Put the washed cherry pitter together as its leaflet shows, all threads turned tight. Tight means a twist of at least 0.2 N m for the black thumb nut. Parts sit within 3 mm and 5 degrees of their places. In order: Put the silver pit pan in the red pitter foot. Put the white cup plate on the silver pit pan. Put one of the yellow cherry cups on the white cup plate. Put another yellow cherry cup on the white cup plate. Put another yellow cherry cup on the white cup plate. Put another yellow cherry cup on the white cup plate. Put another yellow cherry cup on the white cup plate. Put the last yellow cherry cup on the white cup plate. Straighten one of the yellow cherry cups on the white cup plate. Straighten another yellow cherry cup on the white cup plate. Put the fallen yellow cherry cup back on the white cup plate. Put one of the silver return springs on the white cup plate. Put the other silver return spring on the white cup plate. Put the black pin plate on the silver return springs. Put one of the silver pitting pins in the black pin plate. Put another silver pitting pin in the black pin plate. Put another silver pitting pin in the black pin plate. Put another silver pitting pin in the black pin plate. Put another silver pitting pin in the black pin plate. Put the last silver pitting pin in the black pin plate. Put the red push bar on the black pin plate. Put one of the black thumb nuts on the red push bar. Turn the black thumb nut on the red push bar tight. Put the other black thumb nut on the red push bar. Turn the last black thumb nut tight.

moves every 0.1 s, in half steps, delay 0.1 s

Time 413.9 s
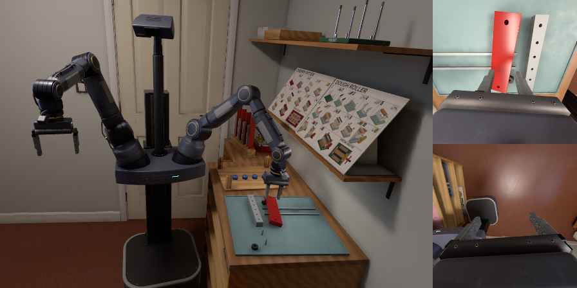C522 R366608474500600500404500470110e364537551 L582674523495600500400495501046e546561564

L511530494501504523500
L507524496500504519500
L502518499499504517500
L500514500500502513500
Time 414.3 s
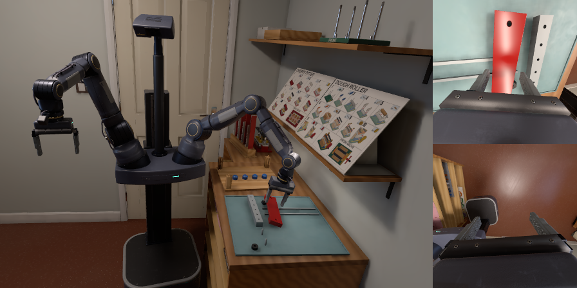C522 R367608474500600500404500470110e364537551 L584681521479598501402479504067e553572562

L500506500500502506500
hold
L499498503
hold
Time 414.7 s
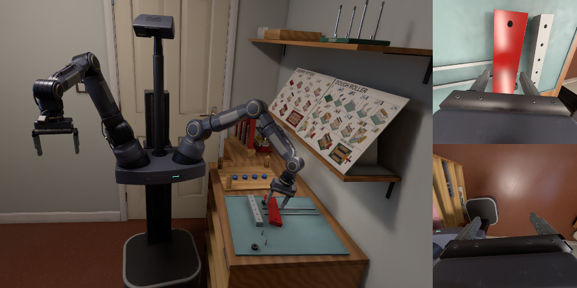C522 R366608474500600500404500470110e364537551 L584683521473596501404473505067e556576562

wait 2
L496508501
L494516500501500502500
L492520503
L494520502
